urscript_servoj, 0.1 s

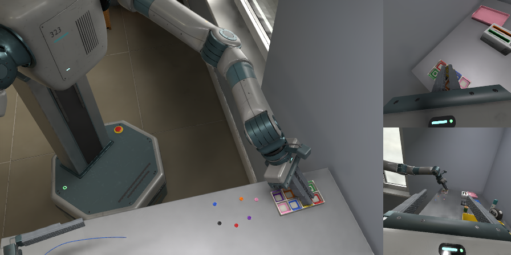R joints 10 47 31 101 -63 77 -47, 562 -452 204, 58 81 -7, 81 -59 -3, 128. L joints 75 2 -69 55 -145 74 55, 893 -7 34, 62 4 -79, 5 -100 0, 10. Torso joints 641. Camera 863 -507 899, -33 50 -80, 85 53 -2
servoj([0.1753, 0.8116, 0.5350, 1.7545, -1.1069, 1.3479, -0.8205]) # right
rq_move(0) # right
servoj([1.3131, 0.0276, -1.2031, 0.9627, -2.5258, 1.2972, 0.9515]) # left
rq_move(235) # left
set_torso([0.641])

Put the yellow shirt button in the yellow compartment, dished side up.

servoj([1.3064, 0.0242, -1.2073, 0.9517, -2.5327, 1.2820, 0.9522]) # left
rq_move(240) # left
